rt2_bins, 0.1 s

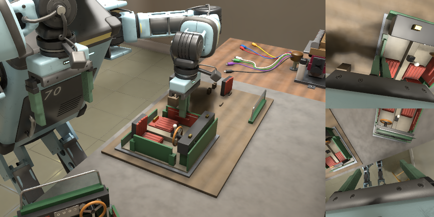R 388 -188 238, 0 0 -100, 0 -100 0, 110. L 429 190 66, 1 0 -100, 16 -99 0, 4. Base. Camera 925 -559 609, -52 68 -51, 78 62 2

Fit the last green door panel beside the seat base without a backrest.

0 128 128 128 128 128 128 0 128 128 129 128 128 128 255 128 128 128
